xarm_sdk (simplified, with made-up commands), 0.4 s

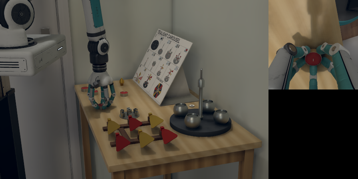R 263 312 799, -1 0 -100, -65 76 0, 35, tips 0 -24 147, 24 -8 147, 15 21 147, -15 21 147, -24 -8 147. Base. Camera 655 -1158 1357, -16 94 -31, 99 16 -3
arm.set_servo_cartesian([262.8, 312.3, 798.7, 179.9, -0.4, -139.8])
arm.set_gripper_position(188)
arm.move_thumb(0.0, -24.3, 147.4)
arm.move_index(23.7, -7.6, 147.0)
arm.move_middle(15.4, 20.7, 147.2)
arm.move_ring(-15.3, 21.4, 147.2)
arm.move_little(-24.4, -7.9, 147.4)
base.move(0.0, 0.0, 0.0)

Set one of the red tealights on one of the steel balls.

arm.set_servo_cartesian([262.9, 312.0, 804.1, 179.9, -0.4, -139.8])
arm.set_gripper_position(101)
arm.move_thumb(0.0, -18.3, 144.4)
arm.move_index(17.7, -6.0, 144.0)
arm.move_middle(11.3, 14.8, 143.7)
arm.move_ring(-11.4, 15.5, 143.2)
arm.move_little(-17.3, -5.9, 143.5)
